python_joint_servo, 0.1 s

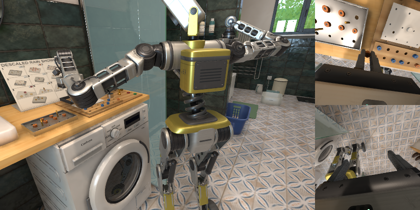R joints 149 88 -110 134 -60 116 -128, 241 -329 1130, 0 0 -100, 0 -100 0, 110. L joints -49 55 74 109 74 -114 25, 186 568 982, 1 -1 -100, 66 -75 1, 14. Torso joints 431. Base. Camera -689 356 1257, 90 -23 -37, -25 -97 -2
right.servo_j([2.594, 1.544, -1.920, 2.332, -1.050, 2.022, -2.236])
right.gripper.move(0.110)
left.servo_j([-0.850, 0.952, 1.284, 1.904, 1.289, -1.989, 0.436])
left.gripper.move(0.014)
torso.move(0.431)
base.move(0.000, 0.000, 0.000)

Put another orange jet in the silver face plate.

left.servo_j([-0.889, 0.913, 1.380, 1.775, 1.228, -1.994, 0.232])
left.gripper.move(0.000)
